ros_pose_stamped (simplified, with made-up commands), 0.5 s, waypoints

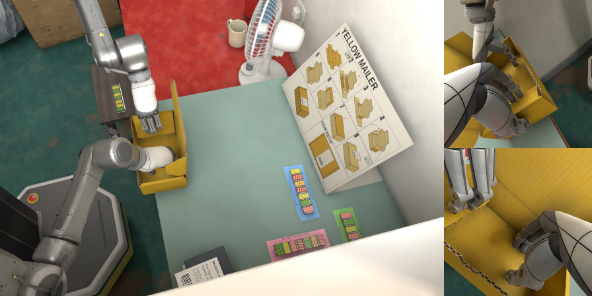R 495 -72 799, -2 1 -100, 100 7 -2, 40, tips 14 22 134, 24 79 136, 6 78 135, -11 79 131. L 495 84 831, 10 2 -99, 5 100 2, 40, tips 15 -28 134, 25 -84 136, 6 -84 136, -11 -76 132. Base. Camera 499 -553 1823, 17 43 -89, 96 -29 4
right_pose: {position: {x: 0.4954, y: -0.0723, z: 0.7993}, orientation: {x: -0.681, y: -0.732, z: 0.003, w: 0.011}}
right_gripper: {position: 0.0403}
right_thumb: {thumb_x: 0.0139, thumb_y: 0.0223, thumb_z: 0.1341}
right_index: {index_x: 0.0245, index_y: 0.0792, index_z: 0.1357}
right_middle: {middle_x: 0.0061, middle_y: 0.0783, middle_z: 0.1354}
right_ring: {ring_x: -0.0111, ring_y: 0.0791, ring_z: 0.1315}
left_pose: {position: {x: 0.4948, y: 0.0836, z: 0.8312}, orientation: {x: 0.024, y: 0.998, z: 0.009, w: 0.049}}
left_gripper: {position: 0.0397}
left_thumb: {thumb_x: 0.0148, thumb_y: -0.0279, thumb_z: 0.1344}
left_index: {index_x: 0.0249, index_y: -0.0838, index_z: 0.1357}
left_middle: {middle_x: 0.0063, middle_y: -0.0838, middle_z: 0.1355}
left_ring: {ring_x: -0.0108, ring_y: -0.0764, ring_z: 0.1319}
base: {forward: 0.0000, left: 0.0000, turn_left: 0.000}

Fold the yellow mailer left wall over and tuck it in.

right_pose: {position: {x: 0.4899, y: -0.0762, z: 0.7843}, orientation: {x: -0.683, y: -0.730, z: 0.023, w: 0.021}}
right_gripper: {position: 0.0390}
right_thumb: {thumb_x: 0.0137, thumb_y: 0.0229, thumb_z: 0.1344}
right_index: {index_x: 0.0243, index_y: 0.0757, index_z: 0.1358}
right_middle: {middle_x: 0.0069, middle_y: 0.0785, middle_z: 0.1365}
right_ring: {ring_x: -0.0111, ring_y: 0.0789, ring_z: 0.1314}
left_pose: {position: {x: 0.5001, y: 0.0888, z: 0.8239}, orientation: {x: 0.023, y: 0.998, z: 0.017, w: 0.054}}
left_gripper: {position: 0.0343}
left_thumb: {thumb_x: 0.0163, thumb_y: -0.0341, thumb_z: 0.1344}
left_index: {index_x: 0.0249, index_y: -0.0830, index_z: 0.1355}
left_middle: {middle_x: 0.0064, middle_y: -0.0837, middle_z: 0.1355}
left_ring: {ring_x: -0.0110, ring_y: -0.0752, ring_z: 0.1317}
